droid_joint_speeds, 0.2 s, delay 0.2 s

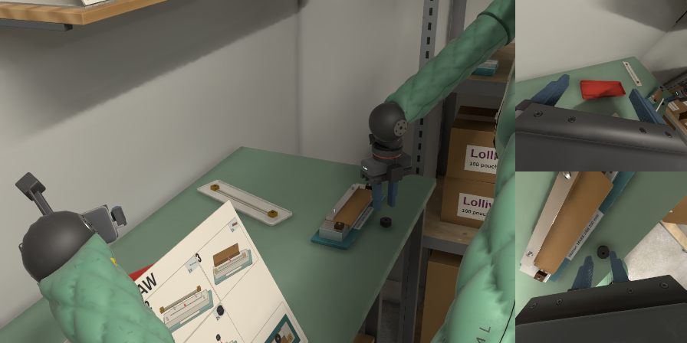R joints 33 76 -80 122 50 -62 -84, 441 -439 882, 0 -4 -100, -64 -77 3, 30. L joints 6 46 -13 116 -100 43 -21, 718 268 1129, 58 -72 -38, -70 -68 22, 110. Torso joints 942. Base. Camera 117 865 1584, 41 -81 -42, -90 -44 -3

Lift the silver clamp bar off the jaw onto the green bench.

[0.07, -0.30, 0.10, -0.10, -0.27, -0.79, 1.05, 0.73, 0.00, 0.00, 0.00, 0.00, 0.00, 0.00, 0.00, 0.00, 0.001, 0.000, 0.000, 0.00]
